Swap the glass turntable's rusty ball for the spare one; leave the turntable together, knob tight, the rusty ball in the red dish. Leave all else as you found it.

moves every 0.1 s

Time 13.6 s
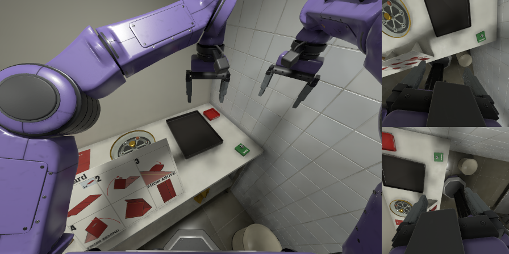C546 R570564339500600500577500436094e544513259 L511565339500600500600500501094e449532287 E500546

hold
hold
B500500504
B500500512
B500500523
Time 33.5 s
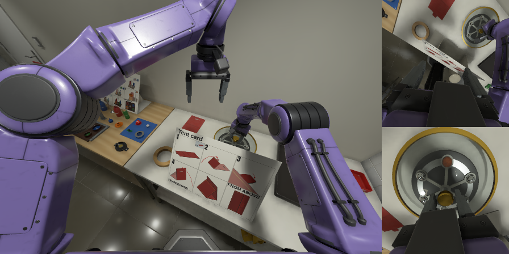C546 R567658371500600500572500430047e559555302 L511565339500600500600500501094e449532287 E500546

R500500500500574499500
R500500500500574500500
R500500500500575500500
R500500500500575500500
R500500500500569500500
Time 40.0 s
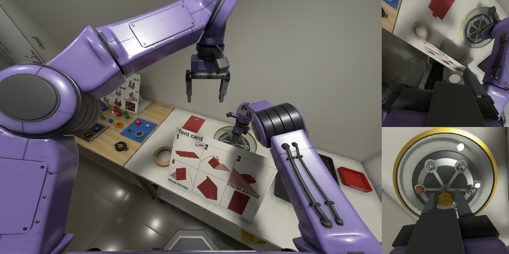C546 R567658371500600500437500423037e550558302 L511565339500600500600500501094e449532287 E500546

R500500500500459501463
R500500500500443501500
R500500500500432501500
R500500500500427500500
R500500500500426500500
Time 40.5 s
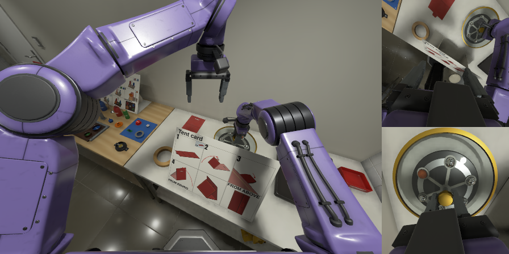C546 R567658371500600500506500400037e554556302 L511565339500600500600500501094e449532287 E500546

R500500500500425500500
R500500500500426500500
R500500500499426501500
R500500500499425500500e516499500
R500500500499425500500
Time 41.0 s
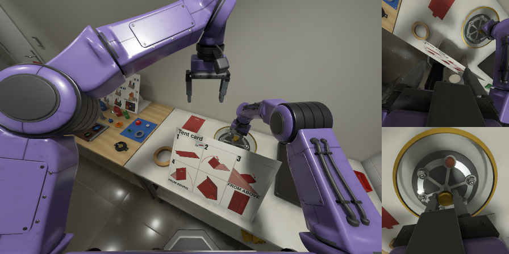C546 R567658371500600500589500454037e561555302 L511565339500600500600500501094e449532287 E500546

R500500500500425500500
R500500500499425500500
R500500500499425500500
R500500500499425500500
R500500500500426500500
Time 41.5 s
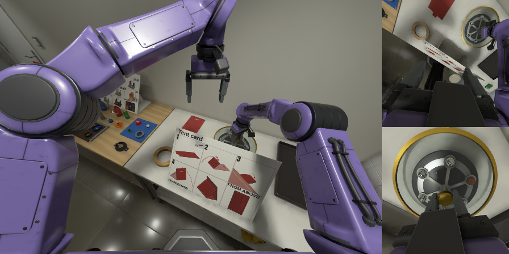C546 R567658371500600500584500555037e569555302 L511565339500600500600500501094e448532287 E500546

R500500500500426500500
R500500500500426501500
R500500500500425500500
R500500500499425500500
R500500500499425500500
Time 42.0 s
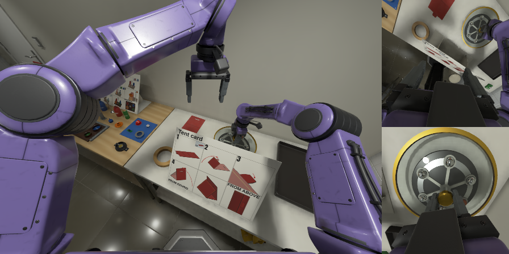C546 R567658371500600500495500600037e577557301 L511565339500600500600500501094e448532287 E500546

R500500500499425500500
R500500500499425500500
R500500500499425500500
R500500500499431500500
R500500500499458500500
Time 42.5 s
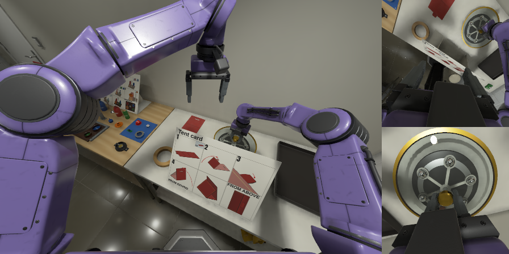C546 R567658371500600500412500547037e584561300 L511565339500600500600500501094e448532287 E500546

R500500500500492500510
R500500500500528500500
R499500500500553500500
R499499500500567500500
R500499500500573500500
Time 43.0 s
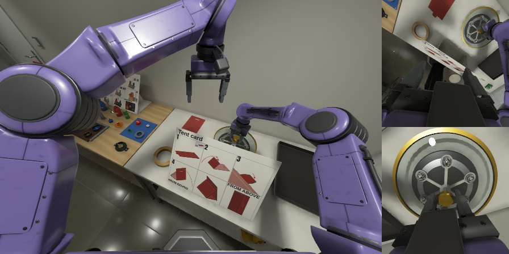C546 R567658371500600500429500570047e582559301 L511565339500600500600500501094e448532287 E500546

R500499500500574500500
R500500500500575500500
R500500500500575500500
R500500500500575500500
R500499500500575500500
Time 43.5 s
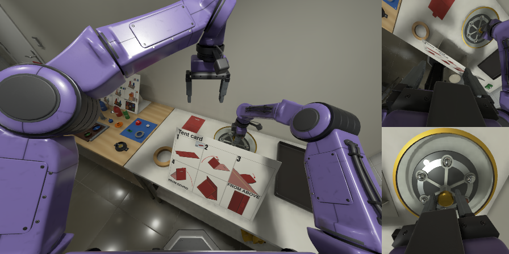C546 R567658371500600500525500597047e574556301 L511565339500600500600500501094e449532287 E500546

R500499500500574500500
R500499500499574500500
R500500500499574500500 L499500501500500500460
R500500500500575500500 L496501507502498500460
R500500499500575500500 L491502516505496499460
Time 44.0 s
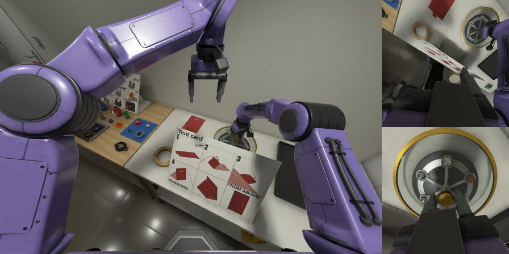C546 R567658371500600500596500527047e566555302 L510565340500600500600500501064e448532287 E500546

R500500499500575500500 L482503531510493499460
R500500500500575500500 L473504544514490498500
R499500500500574500500 L467506555518487498500
R500500500500574500500 L463506561520485497500
R500500500500574500500 L461506563521485496500
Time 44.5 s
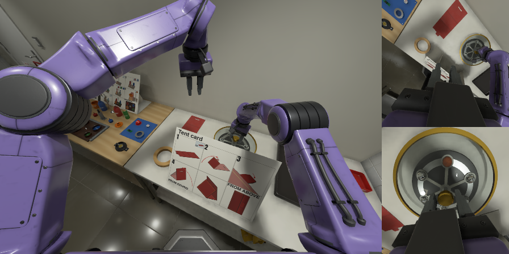C546 R567658371500600500572500431047e558555302 L500567357501598519599496515024e442534290 E500546

R500500500500575500500 L459505563521485496500
R500500500500575500500 L457504562521485495500
R500499500500575500500 L456503560522486495500
R500499500500575500500 L454502559522486494500
R499500500500569500500 L453502557522487494500
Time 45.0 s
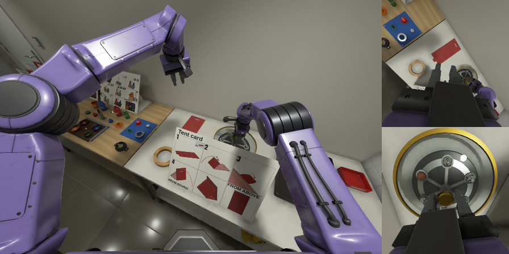C546 R567658371500600500476500403047e552557302 L483569381500589546593483532024e431539293 E500546

R500500500500542500500 L452502555522487493500
R500500500500512500500 L454501551522489492500
R500500500500495500500 L466501537516492494500e480507499
Le492496495
R500500500500496500500 Le502487492
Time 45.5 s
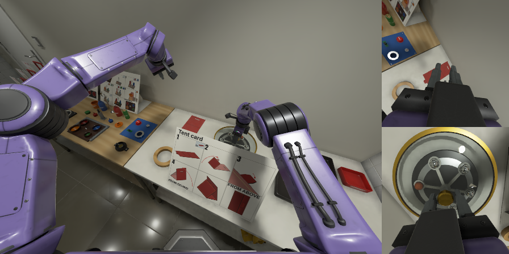C546 R567658371500600500448500415047e551557302 L467570399499575566586467538024e422543293 E500546

R501499499500495500460 L497499503503499500500e505484491
R501500499500476500460 L485499514508497497500e497490493
R500500500500454500460 L468501528514495494500e485501496
R499500500500436500500 L454503538519494490500
R499499501500429500460 L448505541521494489500
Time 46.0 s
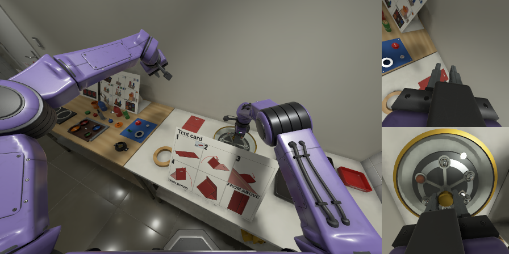C546 R567658371500600500485500401037e552557302 L459570406499566575583458538024e419540291 E500546

R499499500500426500500 L447507537522496487500
R499499500500425500500 L448508533522498487500
R499499500500425500500 L449511526522500486500
R499499499500425500500 L450515520521503485500
R499499499500425500500 L454521511519507484500
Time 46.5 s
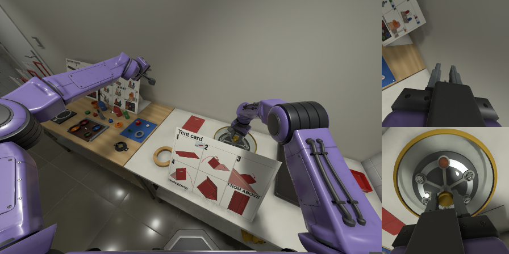C546 R567657371500600500578500437037e559555302 L438573419506540591572435524024e405550290 E500546

R499499499499425500500 L457526502516510483500
R499499499499425500500 L462531491513513483500
R499499499499425500500 L466535483510515483500
R500499499500425500500 L471540474507517483500
R500499499500426500500 L475543466503519483500
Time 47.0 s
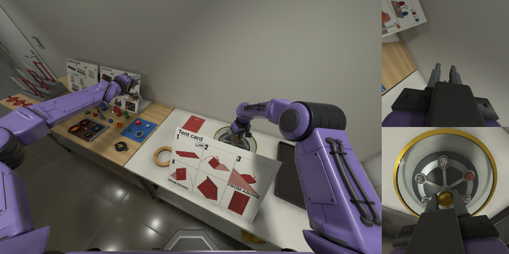C546 R567657371500600500593500536037e568555302 L424586416529520594556417500024e390561284 E500546

R500499499500426500500 L480547457499520484500
R501499499500426500500 L484549451495521486500
R501499499500425500500 L488551446492521487500
R501499499500425500500 L490550443490521488500
R501499500500425500500 L491550440488521490500
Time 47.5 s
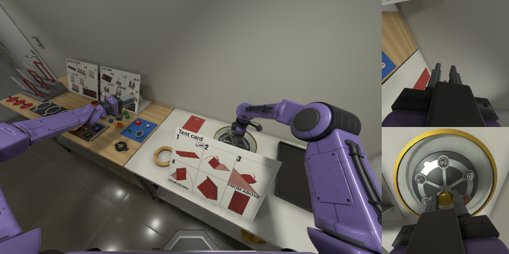C546 R567657371500600500516500599037e576556301 L417605397557515581537407492024e382563276 E500546

R501499500500425500500 L492549438487521491500
R501499500500425500500 L493547436485520492500
R501499501500425500500 L493545435484519492500
R501499501500426500500 L493542436484517493500e490506486
R501499501500430500500 L494538440485516494500
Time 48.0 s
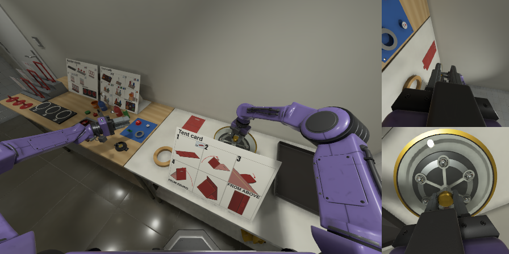C546 R567657371500600500422500563037e583560300 L414624372578521560524403502024e376567269 E500546

R501498501500449500500 L495529452488513496500
R501497501500471500500 L497520466491510497500
L498512481
R500498501
hold
